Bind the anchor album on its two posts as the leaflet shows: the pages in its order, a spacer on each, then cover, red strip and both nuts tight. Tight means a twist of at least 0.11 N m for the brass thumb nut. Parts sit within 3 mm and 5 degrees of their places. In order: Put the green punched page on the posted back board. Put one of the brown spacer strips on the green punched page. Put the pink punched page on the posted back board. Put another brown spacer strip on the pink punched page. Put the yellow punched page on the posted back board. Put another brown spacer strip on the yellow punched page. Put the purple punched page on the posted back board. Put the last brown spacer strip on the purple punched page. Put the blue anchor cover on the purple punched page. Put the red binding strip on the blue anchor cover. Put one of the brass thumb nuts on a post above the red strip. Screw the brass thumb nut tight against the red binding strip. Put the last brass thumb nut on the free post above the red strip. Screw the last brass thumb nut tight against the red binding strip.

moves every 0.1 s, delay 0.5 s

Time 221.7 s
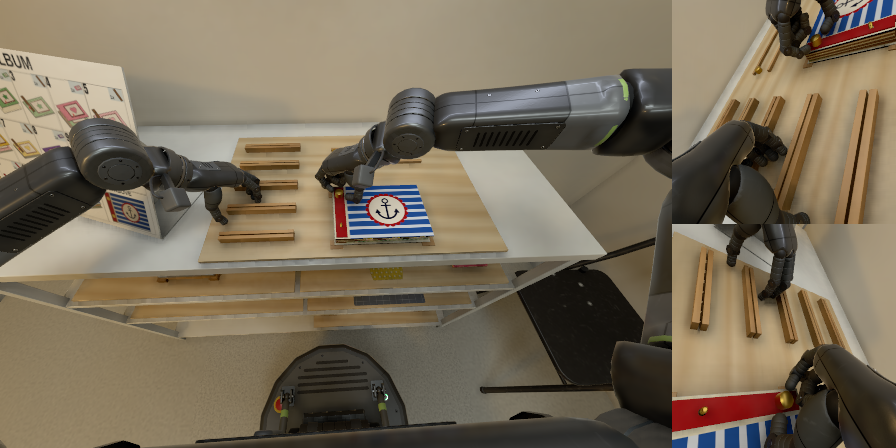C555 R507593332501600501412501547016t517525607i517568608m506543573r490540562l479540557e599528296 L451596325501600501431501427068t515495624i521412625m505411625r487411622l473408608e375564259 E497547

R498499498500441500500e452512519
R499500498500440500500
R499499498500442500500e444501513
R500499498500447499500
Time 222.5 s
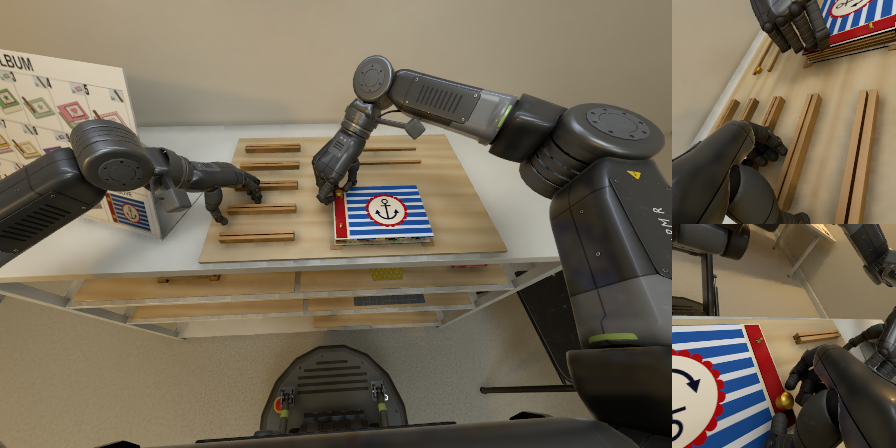C555 R504594333499600500436500423016t517525607i517568608m506544574r490540565l478539559e579545307 L451596325501600501431501427068t515495624i520412625m505411625r487411622l473408608e375564259 E497547

Rt500501500i500499500
Rt500505500i500495500
hold
Ri500495500
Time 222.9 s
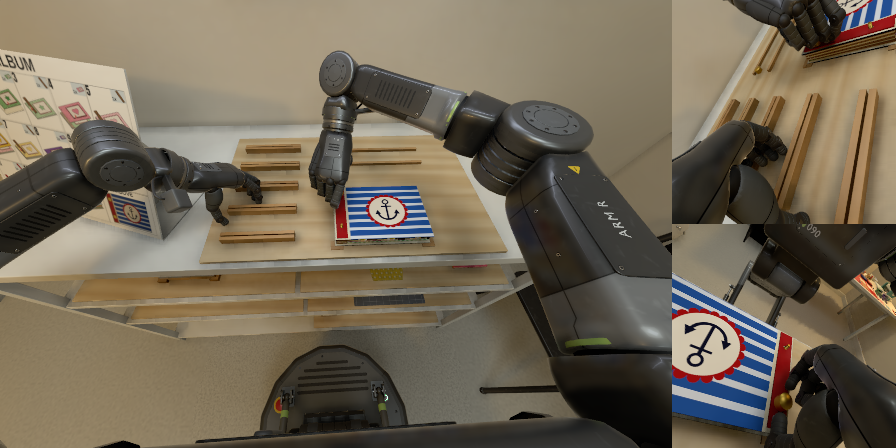C555 R504594332499600499480499402016t517525607i517568608m506544574r490540565l478539559e566546310 L451596325501600501431501427068t515494624i521411625m505411625r487411622l473408608e375564259 E497547

Rt500502500i501495500
Ri501495500
Rt500502500
Ri500500499
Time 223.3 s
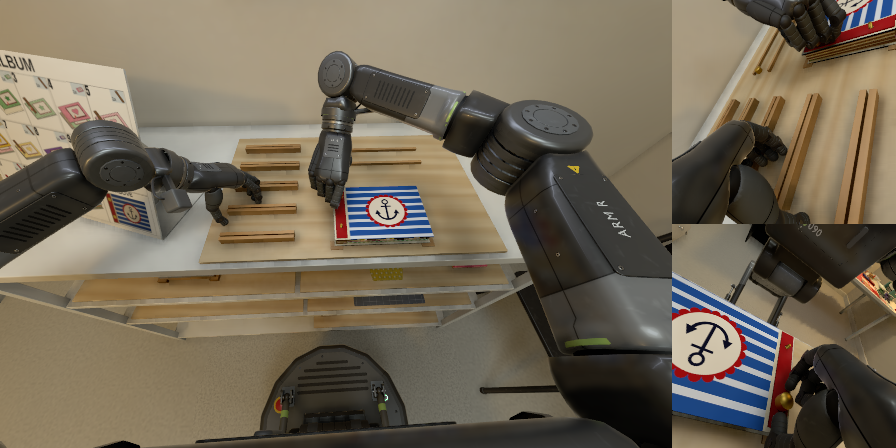C555 R504594332499600500481500402014t517526607i517567608m506544574r490540565l478539559e565546310 L451596325501600501431501427068t515495624i521411625m505411625r487411622l473408608e375564259 E497547

Rt501503498i501495497m500500499r500501500
Rt501507496i501491495m500500497r500501498l501500498
Rt501510494i502488494r500500497
R501498499500501500500m500500497r500500497l501501497
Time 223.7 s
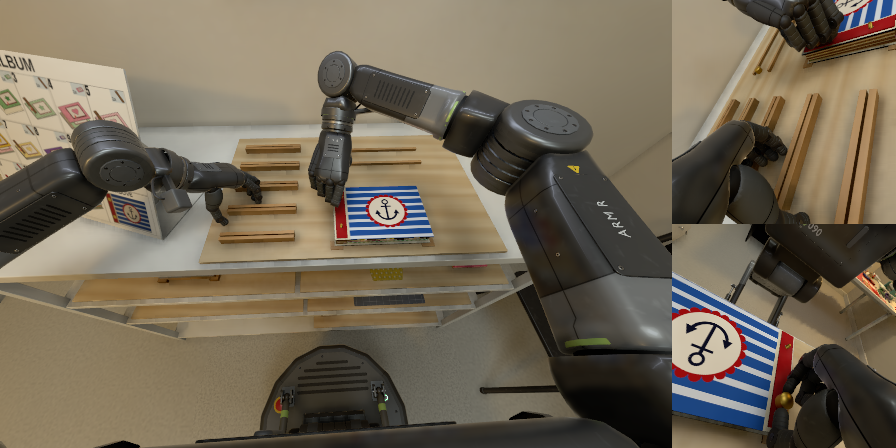C555 R504594332500600500480500402007t517530607i518561608m506544574r490540565l478539559e565546310 L451596325501600501431501427068t515495624i521411625m505411625r487411622l473408608e375564259 E497547

R501498500500502500500t501511495i502488494m500500497r500500497
R501499500500514500500m500500497r500500497l500500498
R501499501501533500500m500500497r500500497l500500498e531499496
R502499501501547500500m500500497r500500497l500500498
R502499501500552500500e549496489
R502499501500552501500m500500497r500501497l500501498
